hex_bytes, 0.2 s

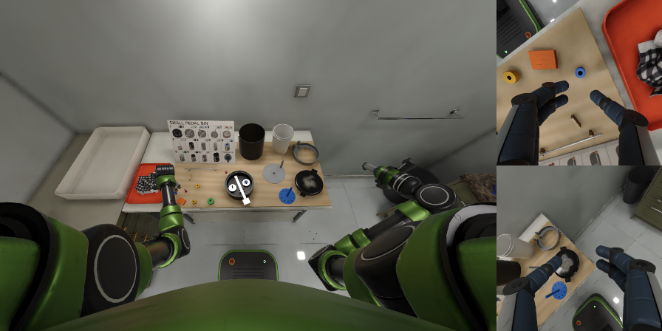R 500 579 322, 26 79 56, 75 20 -63, 50, tips 0 -34 146, 12 33 147, -12 33 147. L -441 900 416, 3 100 -3, -83 4 56, 31, tips 0 25 146, 12 -24 147, -12 -24 146. Base. Head 0 58. Camera 1822, 0 85 53, 100 0 0

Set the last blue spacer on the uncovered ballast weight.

8008008008008008009A28008008008008008008008008008758158EB7F37ED802BE5800800800800800800800800800800800800800800
